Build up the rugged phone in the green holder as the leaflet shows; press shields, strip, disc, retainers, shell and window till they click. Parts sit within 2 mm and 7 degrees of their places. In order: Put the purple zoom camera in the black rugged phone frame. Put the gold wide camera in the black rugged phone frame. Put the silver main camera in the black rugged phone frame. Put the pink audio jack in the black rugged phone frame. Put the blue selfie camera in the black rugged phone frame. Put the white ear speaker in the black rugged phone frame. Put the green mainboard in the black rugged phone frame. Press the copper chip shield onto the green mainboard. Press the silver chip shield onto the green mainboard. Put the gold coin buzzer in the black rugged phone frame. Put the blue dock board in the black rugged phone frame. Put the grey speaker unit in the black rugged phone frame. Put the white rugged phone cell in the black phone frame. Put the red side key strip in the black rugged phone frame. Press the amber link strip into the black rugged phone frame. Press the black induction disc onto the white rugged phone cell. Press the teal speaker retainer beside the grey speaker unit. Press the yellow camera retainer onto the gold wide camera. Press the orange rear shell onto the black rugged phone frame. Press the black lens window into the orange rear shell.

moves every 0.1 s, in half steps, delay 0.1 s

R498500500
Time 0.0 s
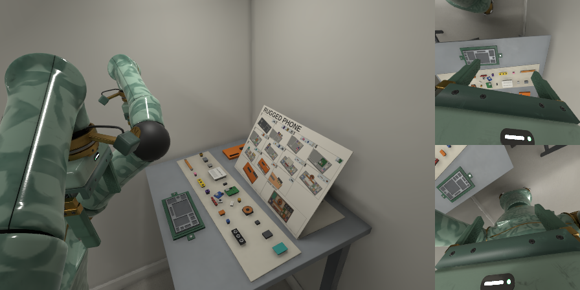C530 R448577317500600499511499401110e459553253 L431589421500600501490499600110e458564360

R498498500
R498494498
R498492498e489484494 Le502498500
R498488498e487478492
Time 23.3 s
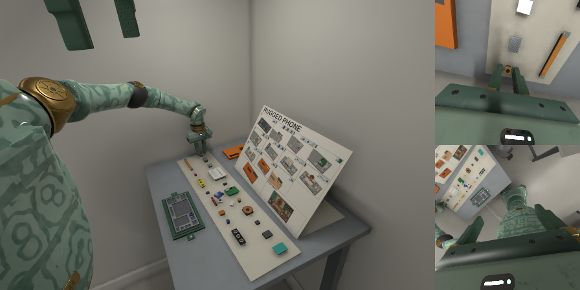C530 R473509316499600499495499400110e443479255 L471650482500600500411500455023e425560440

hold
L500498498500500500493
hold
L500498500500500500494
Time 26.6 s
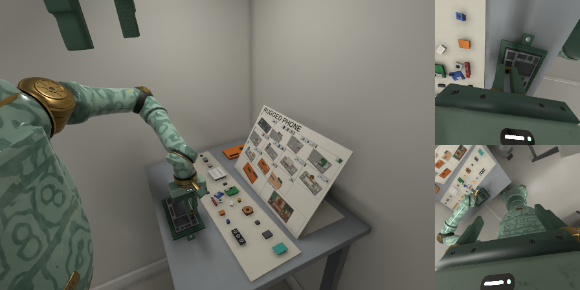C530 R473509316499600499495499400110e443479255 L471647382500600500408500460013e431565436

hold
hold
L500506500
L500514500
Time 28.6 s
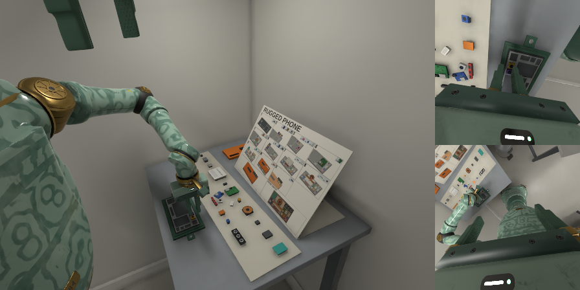C530 R473509316499600499495499400110e443479255 L473645385500600500410500456018e431563437

L510486511500468500500
L510486511500464500500
L514486512500464500500
L516490514500464500500
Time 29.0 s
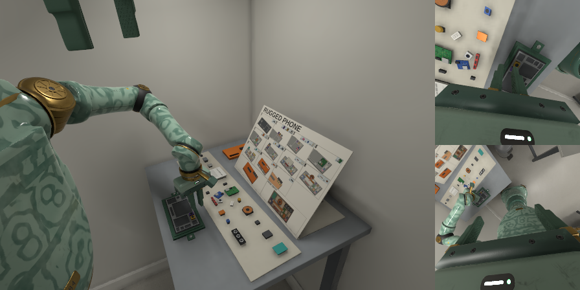C530 R473509316499600499495499400110e443479255 L476642387500600500425500434018e430562437

L521492517500464500500
L523494519500462502500
L525496520502462500500
L525498520502464500500
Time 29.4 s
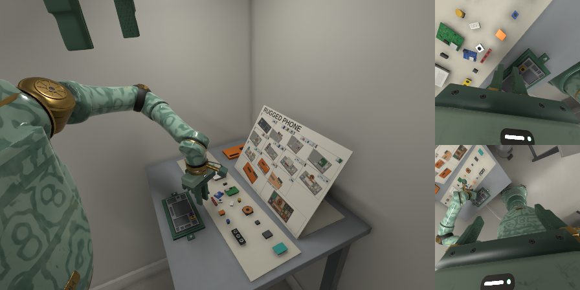C530 R473510316499600499495499400110e443479255 L481640391500600500447500415018e430562437

L528498522500464500500
L530498524500464500500
L530500524500464500500
L530502524500464500500
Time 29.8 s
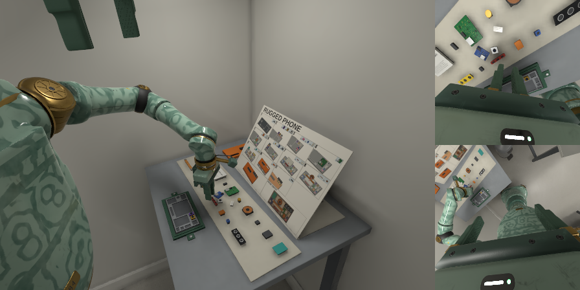C530 R473509316499600499495499400110e443479255 L487640396500600500473500404018e432563436

L528502524502464500500
L526502524502464500500
L521504519500470498500
L516506514500476498500
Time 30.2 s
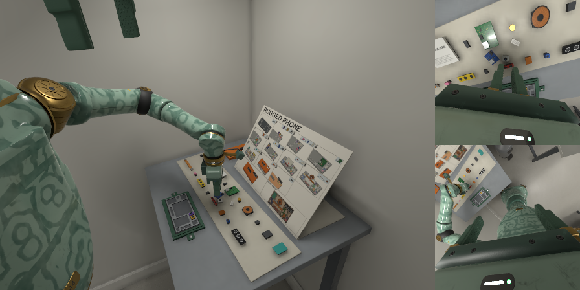C530 R473509316499600500495499400110e443479255 L493641401500600500499500400018e433564435

L509504509500482500500
L505502503502488500500
L502500500502494500500
L500500500500498500500
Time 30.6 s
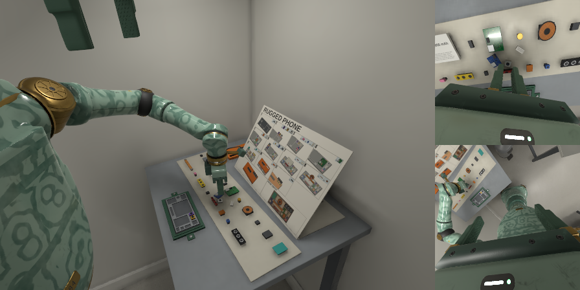C530 R473509316499600499495499400110e443479255 L495642403500600500509500400018e434565434

hold
hold
L495516497500498500507
L493532495
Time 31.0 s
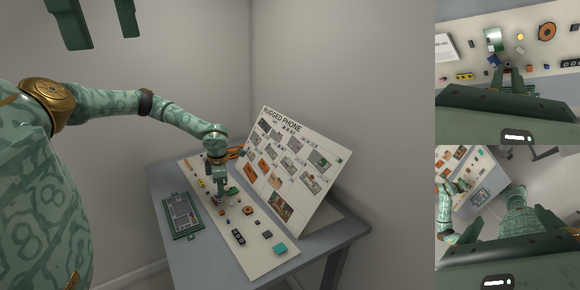C530 R473509316499600499495499400110e443479255 L494643402500600500510500400025e434566434

L493534497500498500500
L496528499
L498524498
L498520500
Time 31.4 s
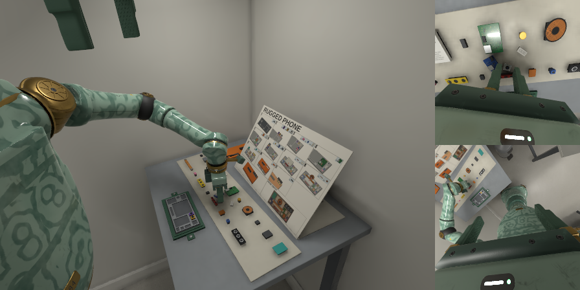C530 R473509316499600499495499400110e443479255 L494650402500600500511500401025e434569433

L500512500
L500508500
hold
hold
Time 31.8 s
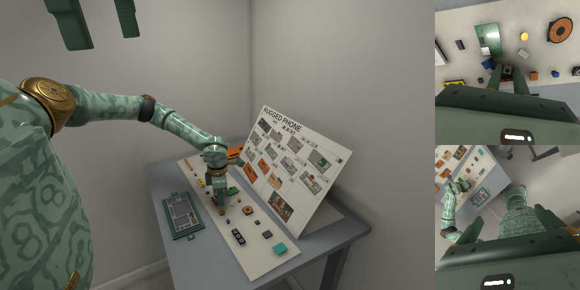C530 R473509316499600499495499400110e443479255 L494652402500600500511500401025e434570432

hold
L500500500500500500493
hold
hold
L498498498500500500493
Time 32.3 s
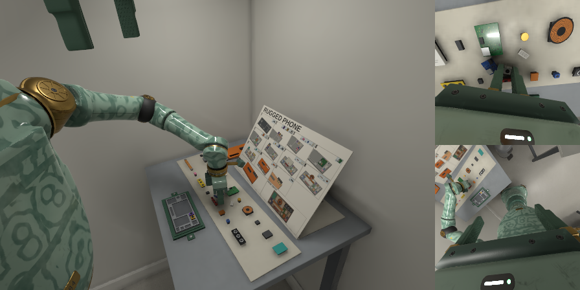C530 R473510316499600499495499400110e443479255 L494653402500600500511500401018e434570432

hold
hold
L500494500
L500488500500500500494
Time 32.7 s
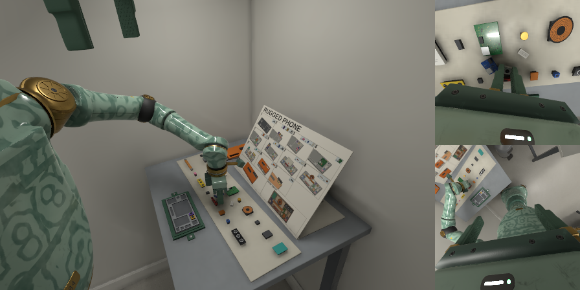C530 R473510316499600499495499400110e443479255 L494652402500600500511500401015e434570432

L498476498500500500504
L495466495
L492464489500506500500
L492474485500516500500
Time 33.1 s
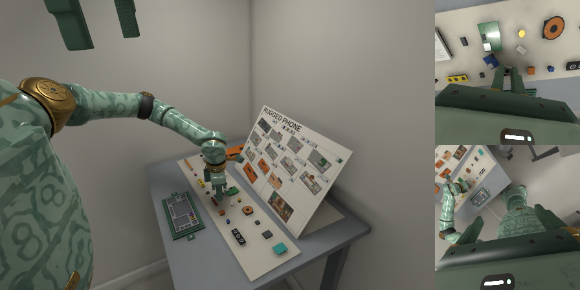C530 R473509316499600499495499400110e443479255 L493646401500600500509500400015e433567434

L490484485500524500500
L487488482500530500500
L487488480500534500500
L484490478500534500500
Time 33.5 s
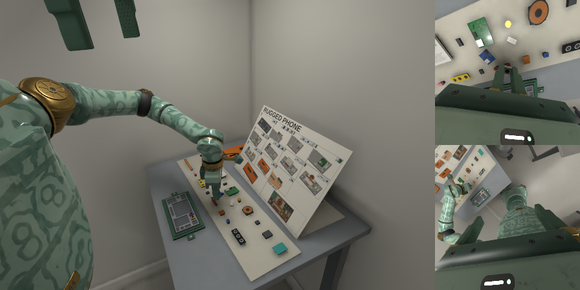C530 R473510316499600499495499400110e443479255 L490643397500600500487500401015e433565435

L482494478500532500500
L482494477498534500500
L480496475498534500500
L478498475500534500500
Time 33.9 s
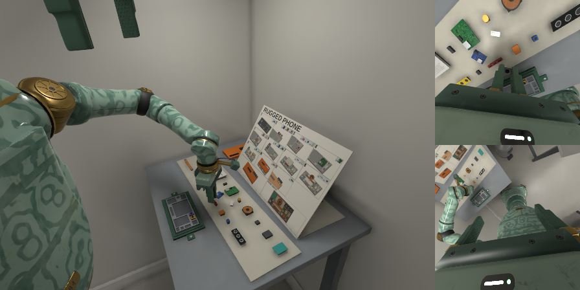C530 R473510316499600499495499400110e443479255 L486642392500600500462500408015e433564435

L478498475500534500500
L476500474500534500500
L474502474500534500500
L476504475500534500500
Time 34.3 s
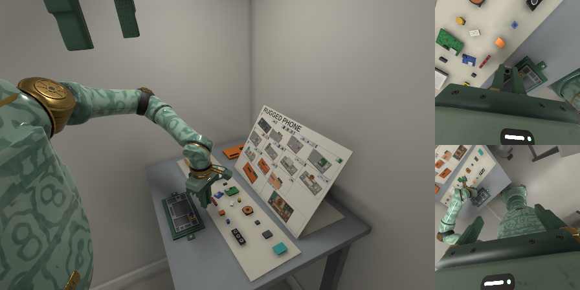C530 R473510316499600499495499400110e443479255 L481642386500600500439500421015e433564435

L476506475498532500500
L474508476498532500500
L474510476500534500500
L476512477500534500500
